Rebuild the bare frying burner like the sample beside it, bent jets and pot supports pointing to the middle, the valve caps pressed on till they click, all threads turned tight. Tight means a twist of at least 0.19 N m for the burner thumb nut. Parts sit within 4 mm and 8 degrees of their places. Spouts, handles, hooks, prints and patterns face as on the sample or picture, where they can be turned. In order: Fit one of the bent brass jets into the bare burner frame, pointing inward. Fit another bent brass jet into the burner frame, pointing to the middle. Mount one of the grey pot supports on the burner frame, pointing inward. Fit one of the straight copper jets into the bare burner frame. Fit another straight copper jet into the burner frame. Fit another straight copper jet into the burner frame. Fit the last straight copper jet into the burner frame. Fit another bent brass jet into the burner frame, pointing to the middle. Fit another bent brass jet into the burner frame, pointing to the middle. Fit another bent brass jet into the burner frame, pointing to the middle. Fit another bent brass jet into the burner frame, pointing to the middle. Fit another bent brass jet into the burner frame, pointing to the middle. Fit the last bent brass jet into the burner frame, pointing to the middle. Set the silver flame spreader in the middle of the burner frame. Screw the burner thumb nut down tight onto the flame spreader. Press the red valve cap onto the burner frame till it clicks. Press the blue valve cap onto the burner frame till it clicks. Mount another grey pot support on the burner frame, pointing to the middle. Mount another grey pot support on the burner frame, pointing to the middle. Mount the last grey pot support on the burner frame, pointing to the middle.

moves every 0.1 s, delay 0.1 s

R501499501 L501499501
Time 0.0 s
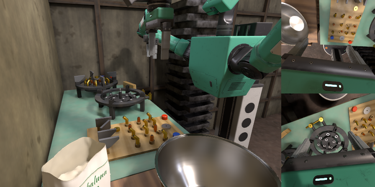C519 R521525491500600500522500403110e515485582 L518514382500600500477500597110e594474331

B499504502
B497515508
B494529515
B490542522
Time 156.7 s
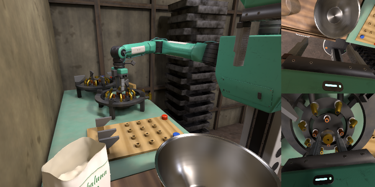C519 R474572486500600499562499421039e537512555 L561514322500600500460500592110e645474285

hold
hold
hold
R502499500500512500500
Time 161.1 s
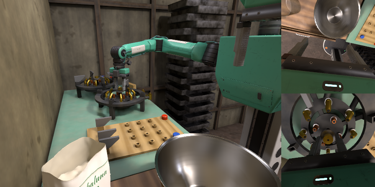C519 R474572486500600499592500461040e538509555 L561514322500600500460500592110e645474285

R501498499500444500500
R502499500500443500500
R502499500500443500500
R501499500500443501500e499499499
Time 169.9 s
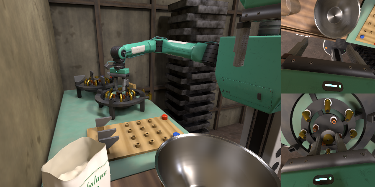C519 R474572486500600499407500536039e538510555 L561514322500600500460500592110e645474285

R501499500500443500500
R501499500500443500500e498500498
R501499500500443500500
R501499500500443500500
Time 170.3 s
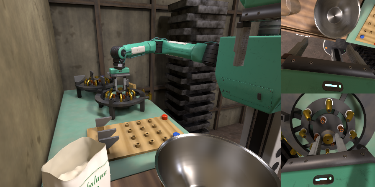C519 R474572486500600499410500456039e537512555 L561514322500600500460500592110e645474285

R502499500500443500500e499500499
R502499500500442500500
R501499500500442500500
R501499500500442500500e499500499
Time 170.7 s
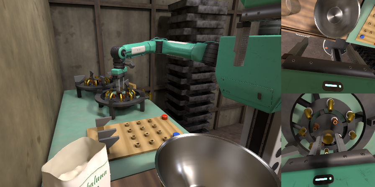C519 R474572486500600499473499404039e538512555 L561514322500600500460500592110e645474285

R501499500500443500500
R501498500500447501500
R501499500500466500500
R501499500500487500500
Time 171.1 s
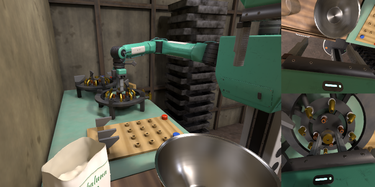C519 R474572486500600499551499414039e538512555 L561514322500600500460500592110e645474285

hold
R501499500500500500461
hold
hold
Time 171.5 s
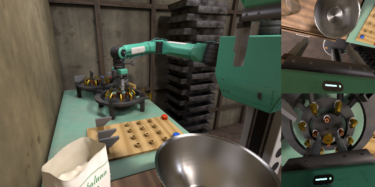C519 R474572486500600499561499421030e537513555 L561514322500600500460500592110e645474285

hold
R501499500500504500500
R501499500500523500500
R501499500500544500500e499495498
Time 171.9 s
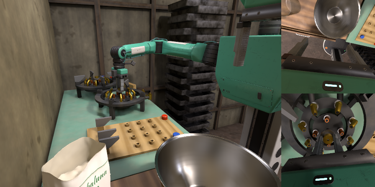C519 R474572486500600499560499420027e537513555 L561514322500600500460500592110e645474285

R501499500500555500500
R502499500500557500500
R502499500500557500500
R502499500500558500500
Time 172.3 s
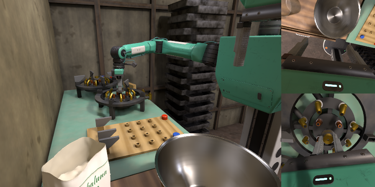C519 R474572486500600499492499400027e538512555 L561514322500600500460500592110e645474285

R502499499500557500500e498496497
R501499499500558500500
R501499499500558500500
R501499499500558500500
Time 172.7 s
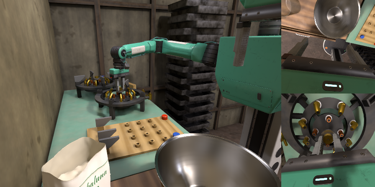C519 R474572486500600499421499439027e538511555 L561514322500600500460500592110e645474285

R501499499500557500500e498498498
R501499499500558500500
R501499499500557500500
R501499499500558500500e498497497
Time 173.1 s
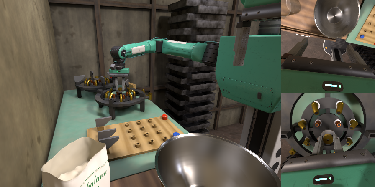C519 R474572486500600499402500518027e538511555 L561514322500600500460500592110e645474285

R501499499500557500500
R501499499500557500500
R501499499499557500500
R501499499499558500500e499496498
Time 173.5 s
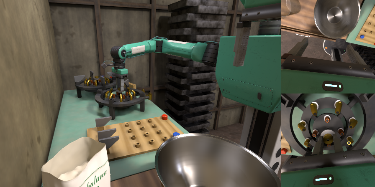C519 R474572486500600500447500585027e537510555 L561514322500600500460500592110e645474285

R501499499500558500500
R501499499500558500500
R501499499499558500500
R501499500500558500500e499499499
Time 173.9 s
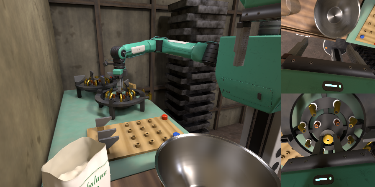C519 R474572486500600500527500596027e537510555 L561514322500600500460500592110e645474285

R501499500500557500500
R501499500500557501500
R501499500500557501500e499497498
R501499500500558501500
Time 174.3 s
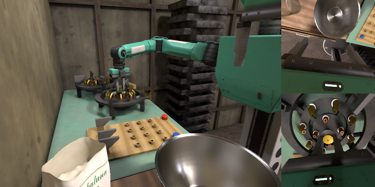C519 R474572486500600499590500544027e537510555 L561514322500600500460500592110e645474285

R501499500500558501500
R501499500500555501500e499499499
R501499500500536500500
hold
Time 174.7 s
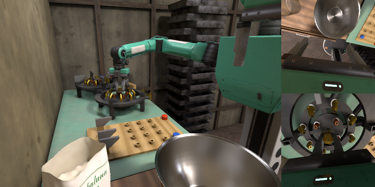C519 R474572486500600499594500467027e538509555 L561514322500600500460500592110e645474285

R501499500500504500500
hold
hold
R501499500500500500513
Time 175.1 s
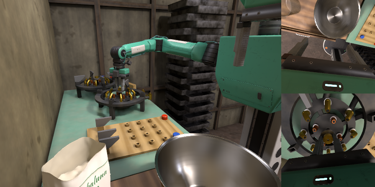C519 R474572486500600499589500455026e537509555 L561514322500600500460500592110e645474285

hold
hold
hold
R502499500500497500500
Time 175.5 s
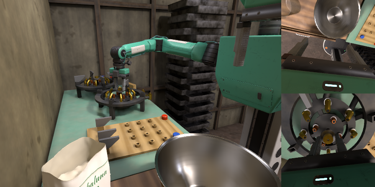C519 R474572486500600499589500455039e537509555 L561514322500600500460500592110e645474285

R502499500500479500500
R501499500500459500500
R501499500500448501500e499500499
R501499500500446501500
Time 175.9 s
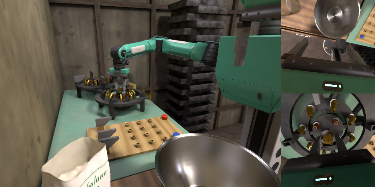C519 R474572486500600499598500482039e537509555 L561514322500600500460500592110e645474285

R501499500500446500500
R501499500500446500500e498501498
R501499500500446500500
R501498499500446500500
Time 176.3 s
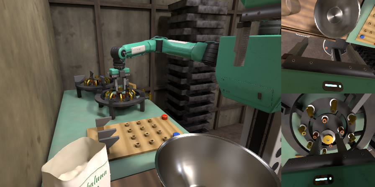C519 R474573486500600499582501557039e538510555 L561514322500600500460500592110e645474285

R501499500500446500500e498498497
R501499500500446500500
R501498500500446501500
R501498500500446500500
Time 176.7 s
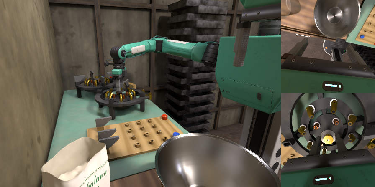C519 R474573486500600499518501598039e538509555 L561514322500600500460500592110e645474285

R501499500500446500500
R501499500500446500500e498500498
R501499500500446500500
R501498500500445500500
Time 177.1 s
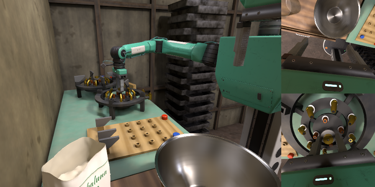C519 R474572486500600499443501582039e537511555 L561514322500600500460500592110e645474285

R502499500500446500500
R501499500500446500500e499499499
R501499500500446500500
R501498499500446500500
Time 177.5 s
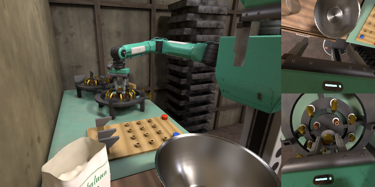C519 R474572486500600500402500518039e537511555 L561514322500600500460500592110e645474285

R502499500500446500500
R501499500500450500500e499500499
R501499500500468500500
hold
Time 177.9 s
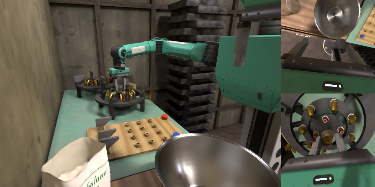C519 R474572486500600499417499444039e537512555 L561514322500600500460500592110e645474285

hold
R501499500500500500482
hold
hold
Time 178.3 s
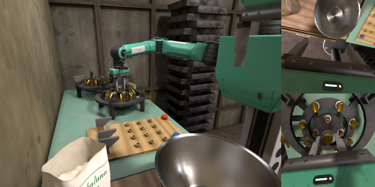C519 R474572486500600499424500435037e537511555 L561514322500600500460500592110e645474285

hold
R501499500500504500500
R501499500500522500500
R501499500500541500490
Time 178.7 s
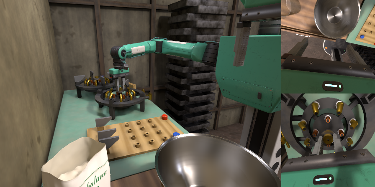C519 R474572486500600500423500437027e537511555 L561514322500600500460500592110e645474285

R501499500500552500500e499496498
R501499500500556501500
R501499500500557501500
R501499500500556500500
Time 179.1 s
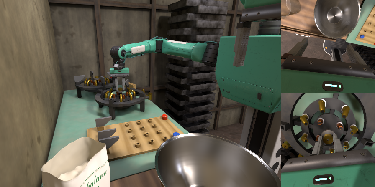C519 R474572486500600499400500496028e537511555 L561514322500600500460500592110e645474285

R501499500500556500500
R501499500500557500500e499496498
R502499500500556500500
R502499500500556500500
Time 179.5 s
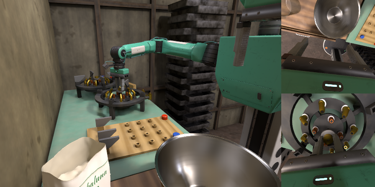C519 R474572486500600499426501568027e537511555 L561514322500600500460500592110e645474285

R502499500500557500500
R501499500500556500500e498498498
R501499499500556500500
R501499500500553501500
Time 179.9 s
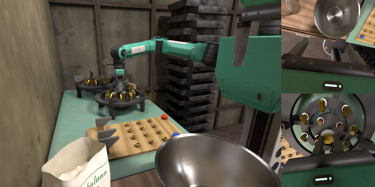C519 R474572486500600499494501600028e538510555 L561514322500600500460500592110e645474285

R501499500500534501500
hold
hold
hold
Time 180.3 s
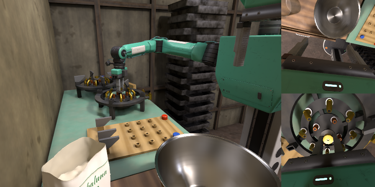C519 R474572486499600499541501591027e538510555 L561514322500600500460500592110e645474285

R501498500500503500512
hold
hold
hold
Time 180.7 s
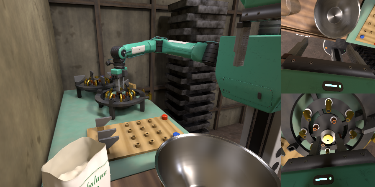C519 R474572486500600499543501590039e538510555 L561514322500600500460500592110e645474285

R502495499500500500500
R504486498
R514481491500498500500e501491499
R529482482500497500500
